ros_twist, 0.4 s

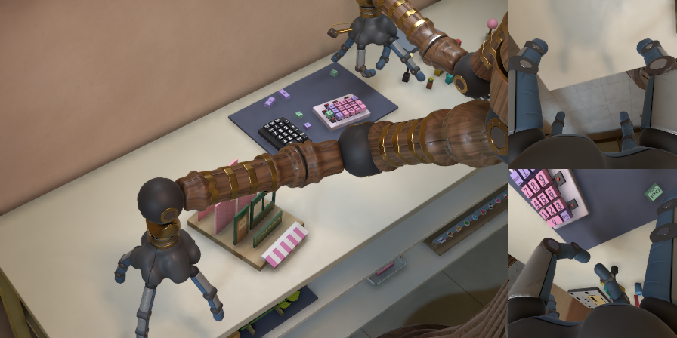R 473 -602 85, -24 8 -97, -30 -96 0, 18, tips 0 -19 163, 140 0 163, 0 19 163, -146 0 158. L 630 358 157, 0 0 -100, 0 -100 0, 195, tips 0 110 179, 110 0 179, 0 -110 179, -110 0 179. Base. Camera 151 1156 1469, 25 -65 -72, -92 -39 3

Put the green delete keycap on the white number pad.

right_twist: {linear: {x: 0.126, y: 0.019, z: -0.015}, angular: {x: -0.02, y: -0.16, z: 1.10}}
right_gripper: {position: 0.018}
right_thumb: {thumb_x: 0.000, thumb_y: 0.000, thumb_z: 0.000}
right_index: {index_x: 0.004, index_y: 0.000, index_z: -0.004}
right_middle: {middle_x: 0.000, middle_y: 0.000, middle_z: 0.000}
right_ring: {ring_x: 0.000, ring_y: 0.000, ring_z: 0.000}
left_twist: {linear: {x: 0.000, y: 0.000, z: 0.000}, angular: {x: 0.00, y: 0.00, z: 0.00}}
left_gripper: {position: 0.195}
left_thumb: {thumb_x: 0.000, thumb_y: 0.000, thumb_z: 0.000}
left_index: {index_x: 0.000, index_y: 0.000, index_z: 0.000}
left_middle: {middle_x: 0.000, middle_y: 0.000, middle_z: 0.000}
left_ring: {ring_x: 0.000, ring_y: 0.000, ring_z: 0.000}
cmd_vel: {linear: {x: 0.000, y: 0.000}, angular: {z: 0.000}}
